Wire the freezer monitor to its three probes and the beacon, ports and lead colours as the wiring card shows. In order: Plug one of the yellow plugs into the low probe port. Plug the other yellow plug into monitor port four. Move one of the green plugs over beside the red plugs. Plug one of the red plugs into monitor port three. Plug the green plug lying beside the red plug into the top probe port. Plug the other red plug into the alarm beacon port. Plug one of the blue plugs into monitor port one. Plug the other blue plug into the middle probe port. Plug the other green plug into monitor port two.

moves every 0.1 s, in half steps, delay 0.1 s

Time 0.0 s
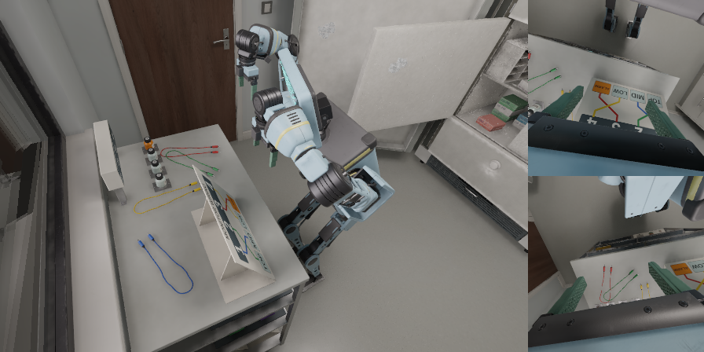C547 R490673534501600500547500412110e533646591 L508678441499600501547501412110e553652385

hold
R500496500e487504508 L502494500e492506499
R502484500e463508516 L502482502e478510499
R502470502e452500521 L502468502500500502500e472506500
R502456502498500502500e457486515 L502456502e473494504
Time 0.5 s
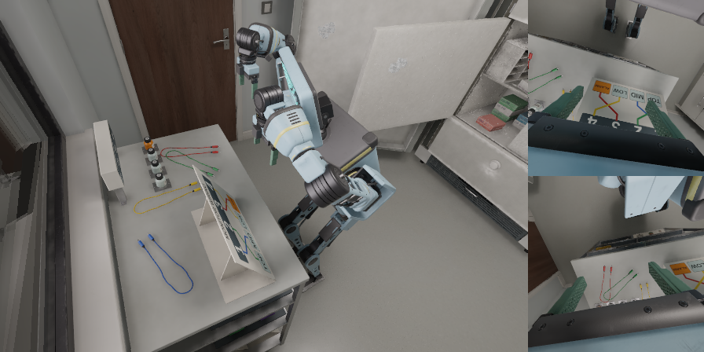C547 R491670534500600500547500412110e530647592 L509675441499600501547501412110e550653384

R504446501e468474509 L502446500e486474510
R504448501e477468504 L502448500e500462510
R502456500e485464504 L502454500498500502500e505458507
R502458500e491460505 L502456500e507456505
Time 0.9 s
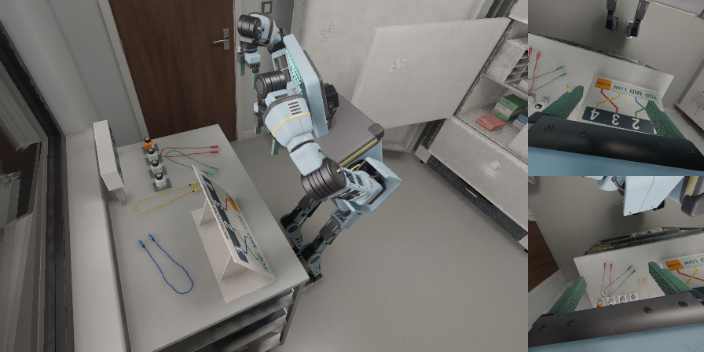C547 R491659535500600499547500412110e522642595 L509663441498600500548501412110e548648386

R500456500e495458503 L502454502e511454506
R500458500e497460504 L500460500e511458506
R502462500500500502500e497460504 L500462500e509462506
R500462500e499458504 L500462500e511462506
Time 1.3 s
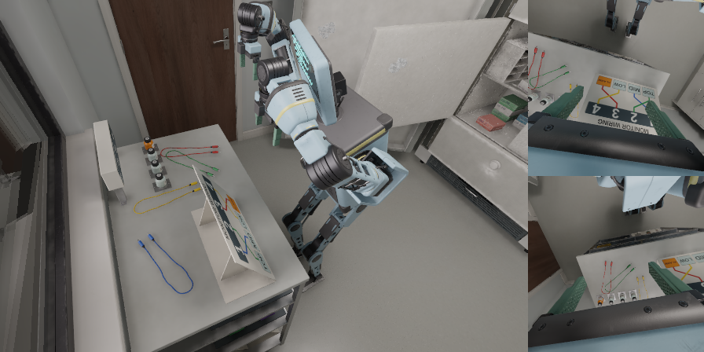C547 R492649535499600499547500412110e521633595 L510654441498600499548501412110e550638388

R498464500500500500500e500456502 L498464500e513462508
R494472497500500498500e498458502 L494474497502500498500e511468506
R492486497501500496500e495466503 L492490497e510478502
R492500497e492486501 L492504497500500498500
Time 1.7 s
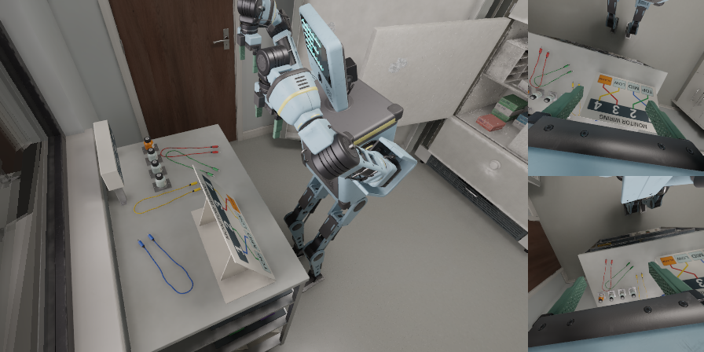C547 R491642535500600500547500412110e521624596 L509646441498600500547501412110e552630389

R494506497 L496506497500500498500
hold
hold
hold
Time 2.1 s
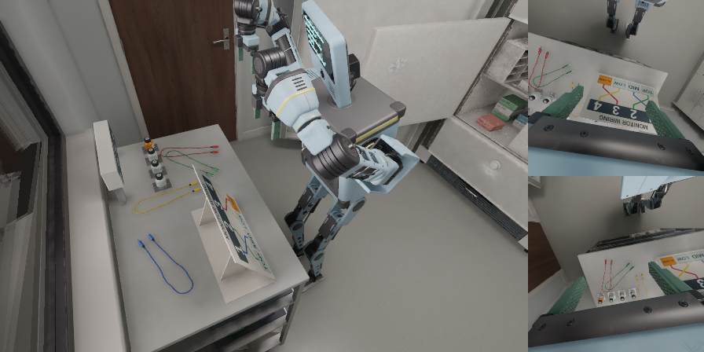C547 R490643534501600500547499412110e520622596 L508648440500600501548501412110e552629389

E494505
E473524
E442551
E415576
